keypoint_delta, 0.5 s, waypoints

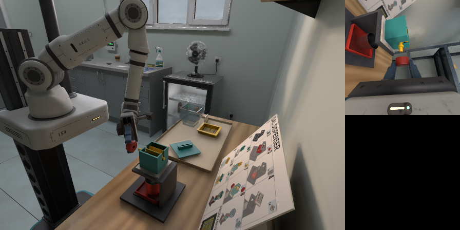R -131 337 485, 21 14 -97, -7 -98 -16, 34. Base. Camera 1322, 2 42 91, 100 -4 0

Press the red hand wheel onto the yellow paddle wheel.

R503500498498467495504535506 B500500500
